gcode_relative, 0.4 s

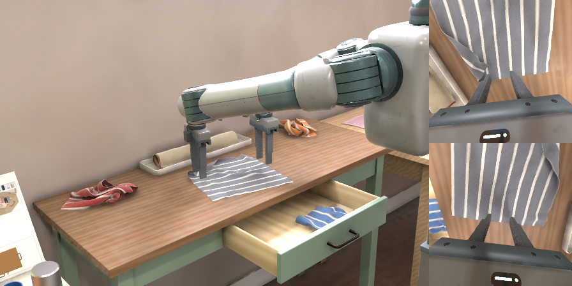R 675 -72 905, 0 0 -100, 98 -22 0, 54. L 746 181 905, 0 0 -100, -97 25 0, 55. Base. Camera -589 1182 1622, 73 -59 -34, -64 -77 -4

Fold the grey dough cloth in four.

T1 G91 G1 X-1.4 Y0.0 Z-19.8 A0.0 B0.2 C0.0 S53.6
T2 G91 G1 X-1.1 Y2.2 Z-19.9 A-0.4 B-0.1 C-0.6 S54.5
